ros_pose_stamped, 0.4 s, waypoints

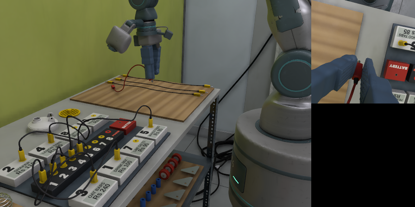R 431 -188 1023, -9 5 -99, 48 88 1, 12. Base. Camera 395 750 1283, 2 -93 -36, -100 -2 0
pose: {position: {x: 0.4308, y: -0.1884, z: 1.0231}, orientation: {x: -0.245, y: -0.968, z: -0.015, w: 0.049}}
gripper: {position: 0.0116}
base: {forward: 0.0000, left: 0.0000, turn_left: 0.000}

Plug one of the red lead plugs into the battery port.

pose: {position: {x: 0.5084, y: -0.1007, z: 1.0102}, orientation: {x: -0.268, y: -0.949, z: 0.043, w: -0.158}}
gripper: {position: 0.0004}
base: {forward: 0.0000, left: 0.0001, turn_left: 0.000}
